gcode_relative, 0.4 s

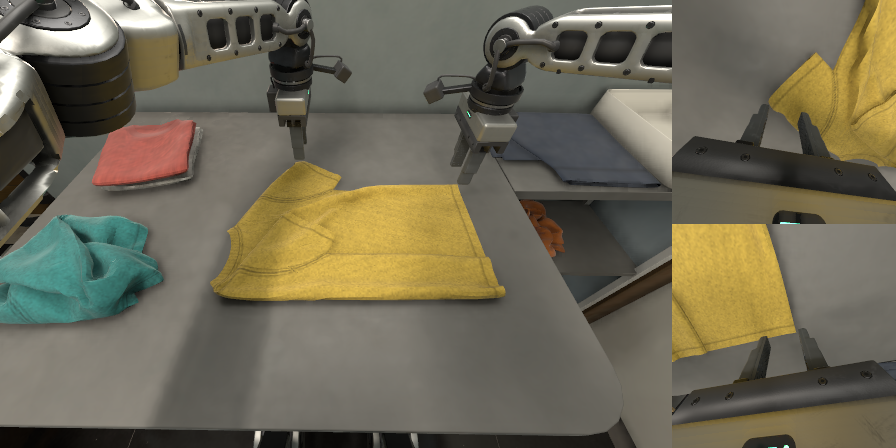R 523 -231 843, -1 0 -100, 100 -2 -1, 41. L 595 71 843, -1 0 -100, -100 1 1, 42. Base. Head 0 50. Camera 117 0 1174, 64 0 -77, 0 -100 0

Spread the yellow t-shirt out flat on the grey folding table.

T1 G91 G1 X4.6 Y0.5 Z-28.9
T2 G91 G1 X10.1 Y-4.2 Z-29.8 A-0.1 B-0.2 C0.1 S41.8
